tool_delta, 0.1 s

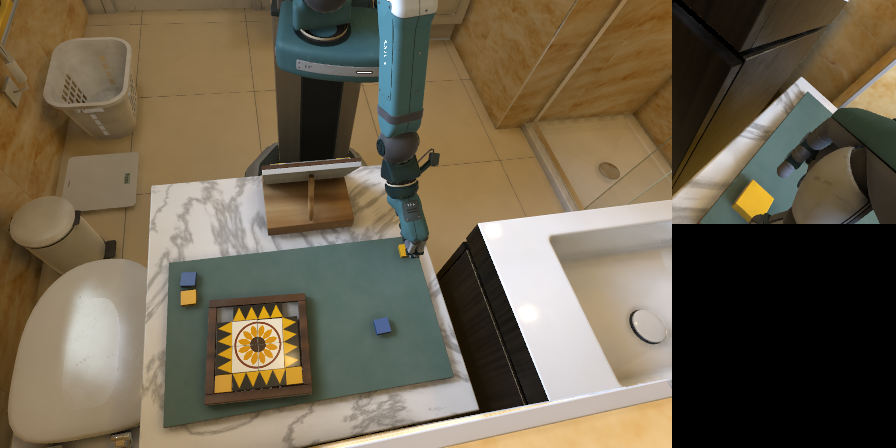R 230 764 395, 9 100 1, 25 -1 -97, 25, tips 16 19 125, 15 75 126, 6 43 74. Base. Camera 822, 8 87 49, 100 -9 0

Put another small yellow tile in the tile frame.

R501500509500500500499t500500500i500500500m500500499 B500500500
